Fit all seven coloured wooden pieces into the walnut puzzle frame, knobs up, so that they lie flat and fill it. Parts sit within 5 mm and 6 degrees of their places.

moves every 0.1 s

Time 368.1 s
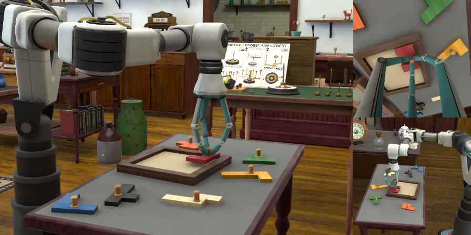C511 R519579559499600498523499403006t500491699i508505699m492505699e461509490

R500505501i481489492
R501505501
R501504501
R500503501
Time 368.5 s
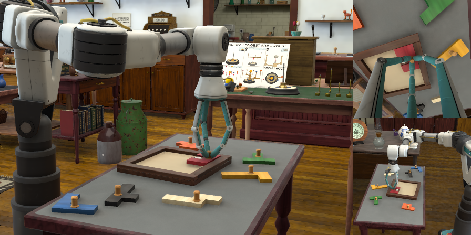C511 R520581559499600498523499403006t500491699i508505699m492505699e461510491

hold
hold
Rt500513495i482489491m519489491
hold
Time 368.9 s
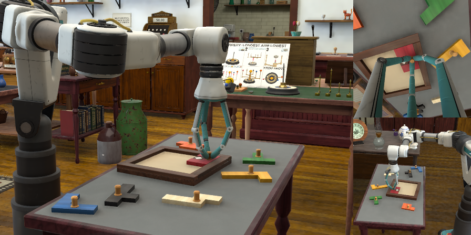C511 R520582559499600498523499403006t500491699i508505699m492505699e461510491

hold
R500499501t500507498i491495497m510495497
Rt500501500i500500501m501500500
Rt500499500i501501500m499501500
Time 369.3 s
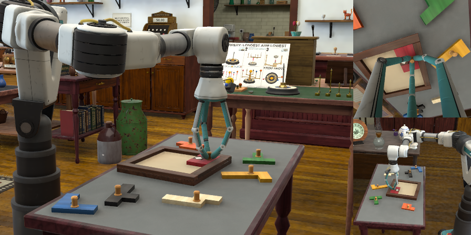C511 R520582559499600498523499403008t500490699i509505700m491505700e461510491

Rt500498500i501501500
Rt500498499i502501499m499501499
R499498501t500498500i502501500m498501500
R499496501t500494500i506503500m494503500
R499493501t500495501m495503500
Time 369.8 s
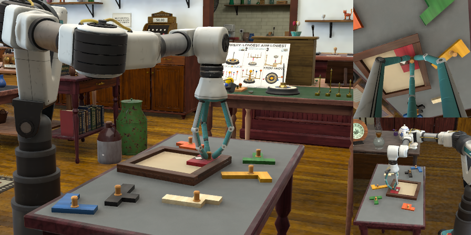C511 R520582559499600498523499403016t500486699i512507699m487507700e461510491

R500488501500499500500
R501484499500497500500
R506482495500491500500t500499500
R513483489500483500500
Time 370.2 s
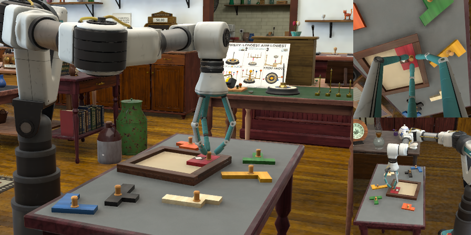C511 R520579559499600498525499403023t500482699i515509700m484509699e461509491

R521487482500473500500
R528491476501465500500
R533495471501458500500e501494500
R536497468501454500500
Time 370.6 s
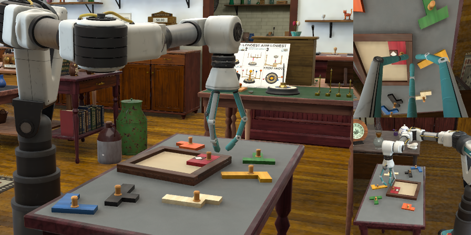C511 R528575552499600499555500417024t500481699i516509700m484509699e461507491

R536499468500453499500
R535501469500455499500
R530504473500461499500
R525507478500468499500
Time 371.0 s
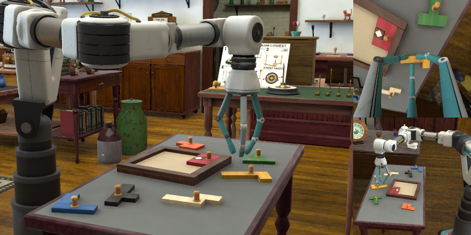C511 R540575542499600500587500451024t500481699i516509700m484509699e463506492

R517507486500478499500
R510506492500486499500
hold
R501501499
